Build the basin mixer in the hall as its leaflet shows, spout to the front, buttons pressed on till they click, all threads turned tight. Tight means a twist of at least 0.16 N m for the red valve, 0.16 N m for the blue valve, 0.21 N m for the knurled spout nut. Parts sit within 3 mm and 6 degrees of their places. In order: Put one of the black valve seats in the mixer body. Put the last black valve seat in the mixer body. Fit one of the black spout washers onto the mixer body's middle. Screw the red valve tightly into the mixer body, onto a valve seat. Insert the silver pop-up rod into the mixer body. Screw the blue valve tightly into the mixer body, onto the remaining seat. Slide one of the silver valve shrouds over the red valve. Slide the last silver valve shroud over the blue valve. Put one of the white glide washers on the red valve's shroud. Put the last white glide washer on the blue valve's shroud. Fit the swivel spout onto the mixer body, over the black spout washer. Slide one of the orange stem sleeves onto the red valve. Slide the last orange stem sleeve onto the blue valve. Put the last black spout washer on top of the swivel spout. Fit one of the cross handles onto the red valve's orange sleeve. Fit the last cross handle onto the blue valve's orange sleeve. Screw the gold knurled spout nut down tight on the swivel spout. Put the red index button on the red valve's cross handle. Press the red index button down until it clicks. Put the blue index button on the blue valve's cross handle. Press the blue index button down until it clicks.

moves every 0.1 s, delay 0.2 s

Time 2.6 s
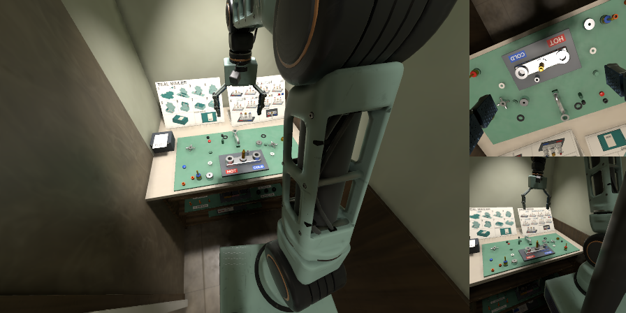C549 R504586377501600499400501492138e522506292

hold
B505503500
B516509500
B529517500
B538522500
B541524499
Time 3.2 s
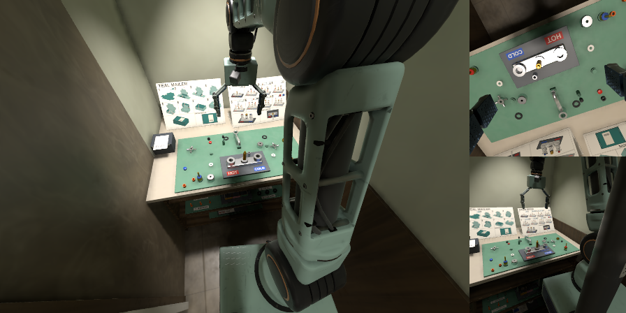C549 R504586377501600500400501492138e521506292

B535520499
B521512500
hold
hold
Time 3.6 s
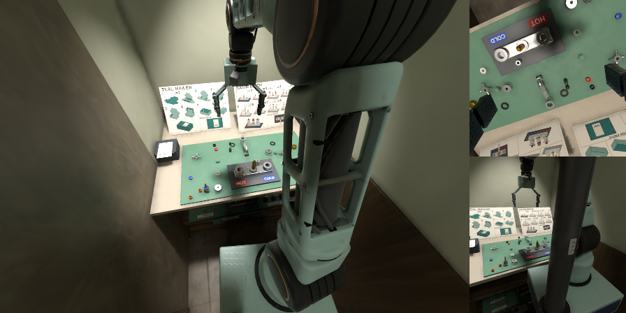C549 R504587377501600499400501492138e522506291

hold
hold
hold
hold
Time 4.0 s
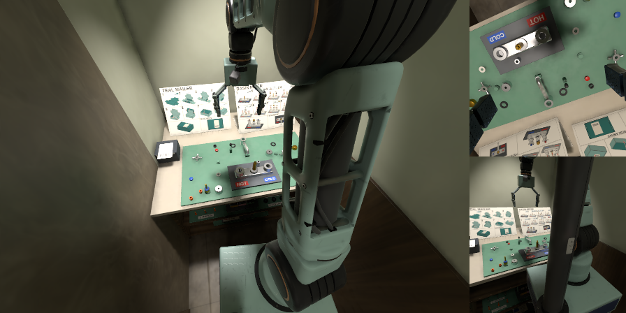C549 R504586377501600499400501492138e522506292

R495509506500500500460
R490520514500499501460
R484532522500498501460
R481539526500498500460
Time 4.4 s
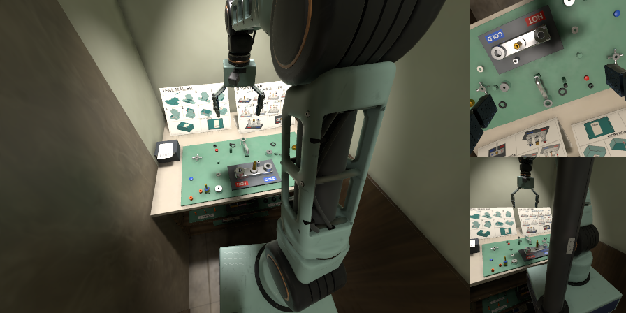C549 R501592381500600499400500491128e520507295

R479542527500498500460
R478542528501498500460
R478541528501498500460
R478542528501498500466
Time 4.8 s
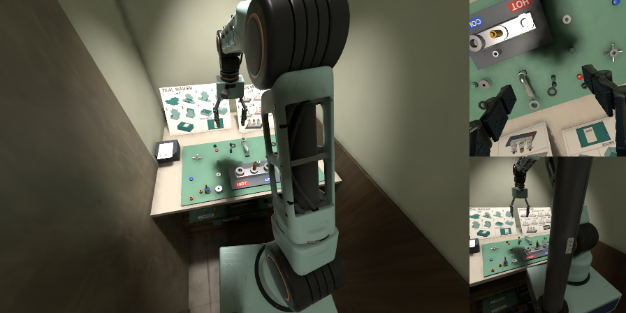C549 R493608391501600499401500488079e514516310

R478544528501498501500
R479543528501498501500
R480543528501497500500
R479543528501497500500
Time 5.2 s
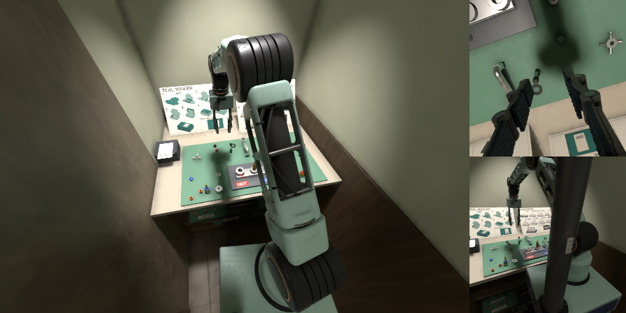C549 R483629405500600499401500485045e507530324

R479544527
R479544527501498501500
R480543526
R483540523501498500500
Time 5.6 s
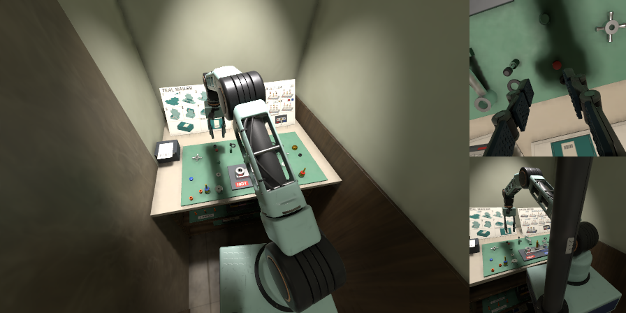C549 R475646415500600499402500482045e502550336

R487532517
R492522511
R496511505
R499504502
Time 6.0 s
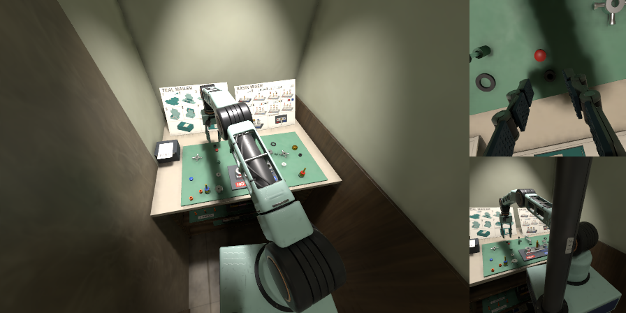C549 R469660422501600499402501480045e499571343

hold
hold
R500511502501500500487
R500521503
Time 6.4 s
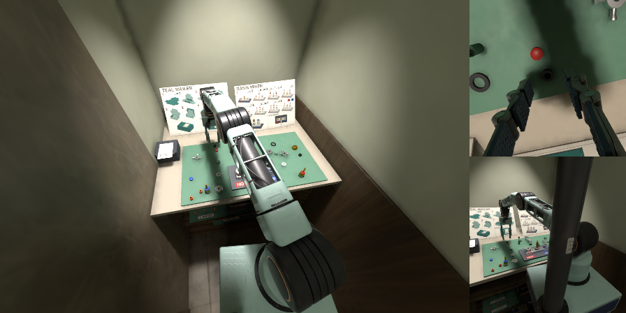C549 R469661423500600500402500480045e498572343

R501523502
R501516502
R500509501
hold
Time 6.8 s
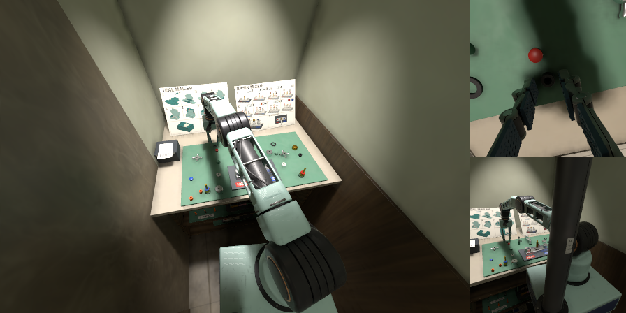C549 R469670424501600500402501480032e498577344

hold
R500499500500500500477
hold
hold
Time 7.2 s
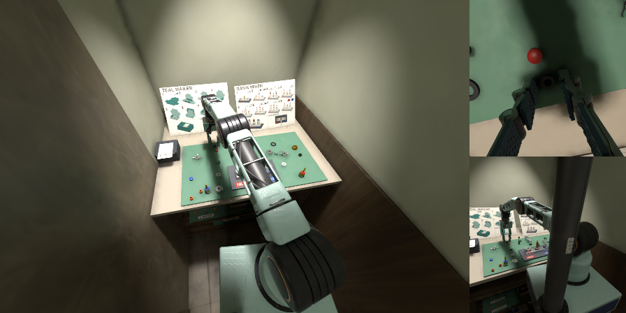C549 R469670424501600500402501480029e498578344

hold
hold
hold
hold
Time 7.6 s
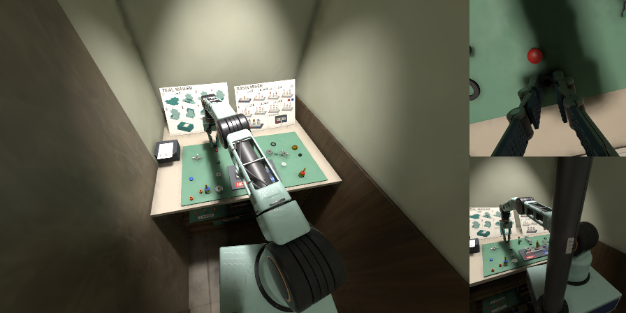C549 R469670424501600500402501480018e498578344

hold
R502489496
R505478492
R512471482
R520472471
R525475464
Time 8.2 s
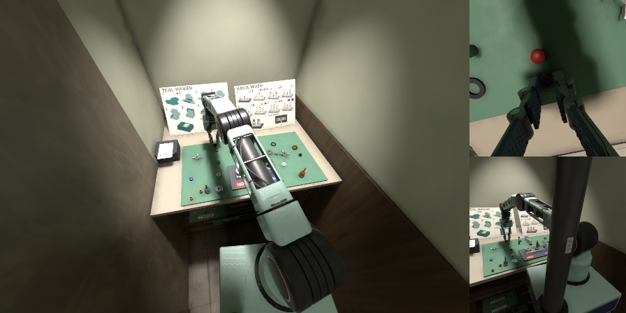C549 R472663420500600501402500480018e499564341

R528479460
R529483458
R529485457
R530488456
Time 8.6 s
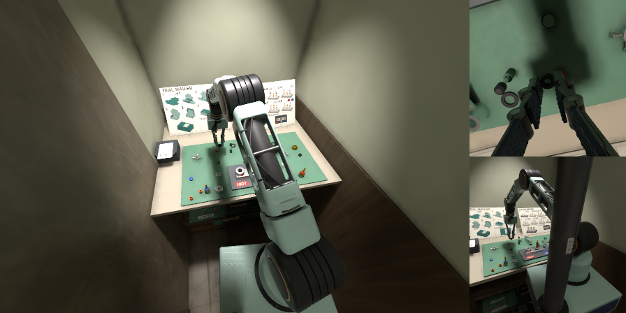C549 R483653403500600501402500480018e505538330

R530491455
R530494456
R530497457
R529503458
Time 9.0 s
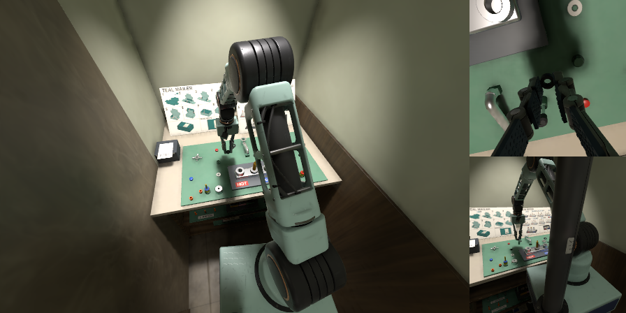C549 R496648385500600501402500480018e513522318

R526508462
R518513474
R510516486
R504511495
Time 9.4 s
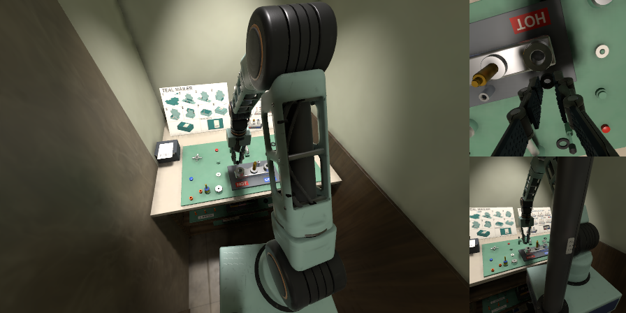C549 R507651369500600501402500479018e518516310

R501504499
R500500500
hold
hold
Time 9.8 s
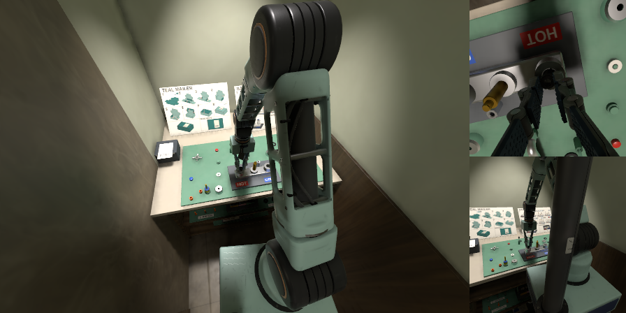C549 R508654367500600500402500479018e518516311

R498500499
R496501498
R497502498
R499503499
R500504500
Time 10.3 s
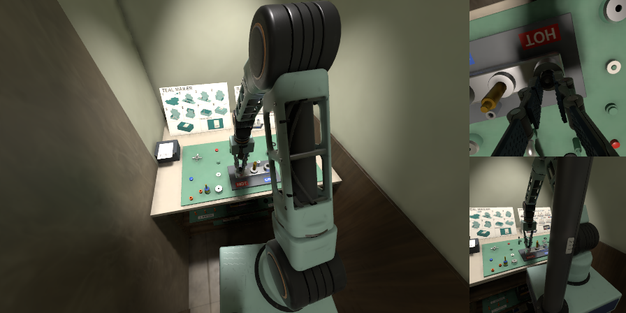C549 R507654367500600500402500479018e517516311

R500505500
R500504500
R500503500
hold
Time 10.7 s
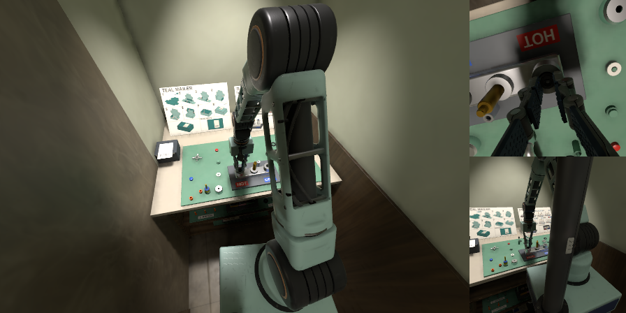C549 R507656367500600500402500479017e517517312

hold
R500500500500500500513
hold
hold
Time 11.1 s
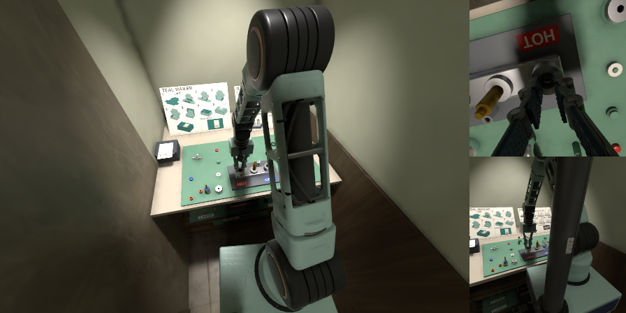C549 R507656367500600500402500479017e517517313

hold
hold
R501492500
R503480501
